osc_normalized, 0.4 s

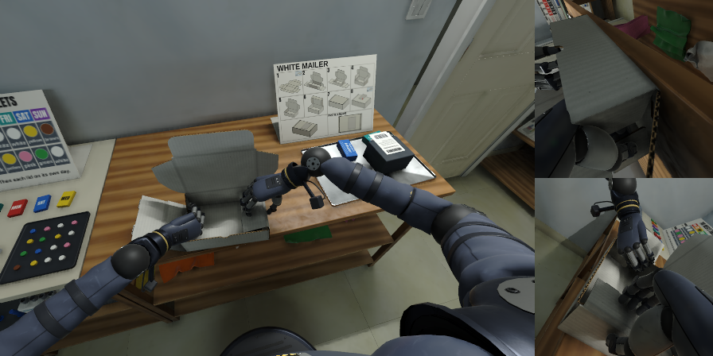R 467 -84 71, 3 21 -98, 9 97 21, 42, tips 16 20 124, 21 77 125, 4 76 123, -13 75 122, -27 77 110. L 523 120 38, 90 0 -44, 7 99 14, 0, tips 16 -38 125, 21 -52 126, 4 -52 123, -12 -47 121, -28 -51 109. Base. Head -14 50. Camera 122 -19 637, 62 -16 -77, -24 -97 0

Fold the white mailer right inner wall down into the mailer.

[0.000, -0.009, -0.106, -0.399, 0.038, -0.002, 0.35, -0.001, 0.039, -0.005, 0.000, -0.029, -0.001, 0.001, -0.026, -0.002, 0.000, -0.024, 0.000, 0.000, -0.030, 0.000, 0.001, -0.002, -0.003, 0.000, 0.000, 0.000, 1.00, 0.000, 0.000, 0.000, 0.000, 0.000, 0.000, 0.000, 0.000, 0.000, 0.000, 0.000, 0.000, 0.000, 0.000, 0.000, 0.000, 0.000, 0.000, 0.000, 0.000]
